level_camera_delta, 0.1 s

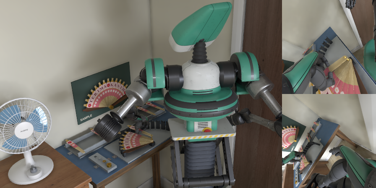R 310 907 1487, -95 23 -20, -5 53 85, 96, tips 15 -12 123, 21 106 124, 4 106 125, -13 107 122, -28 104 102. L -50 955 1541, -8 100 6, -68 -1 -73, 10, tips 18 -28 106, 18 -62 108, 7 -44 69, -10 -41 60, -22 -40 55. Base. Camera 1015, -2 42 91, 100 6 0

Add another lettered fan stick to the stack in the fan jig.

R500500500500500500500i500500500r500500500 L500500500500500500498t499499499i500502499m500500500r500500500l500500500 B500500500
